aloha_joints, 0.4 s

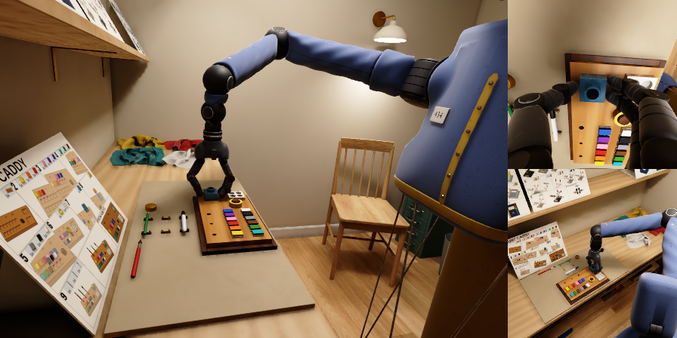R joints 108 43 -122 107 -68 7 -36, 737 -280 865, 0 0 -100, -99 -14 0, 50, tips 0 -37 176, 15 36 178, -15 36 178. Torso joints 659. Base. Camera 740 645 1237, -15 -94 -30, -99 13 8
[1.891, 0.746, -2.129, 1.873, -1.183, 0.123, -0.627, 0.33, 0.000, -0.037, 0.176, 0.015, 0.036, 0.178, -0.015, 0.036, 0.178, 0.659, 0.000, 0.000, 0.000]

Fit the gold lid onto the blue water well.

[1.938, 0.710, -2.104, 1.804, -1.227, 0.202, -0.686, 0.28, 0.000, -0.032, 0.176, 0.015, 0.031, 0.177, -0.015, 0.031, 0.178, 0.659, 0.000, 0.000, 0.001]
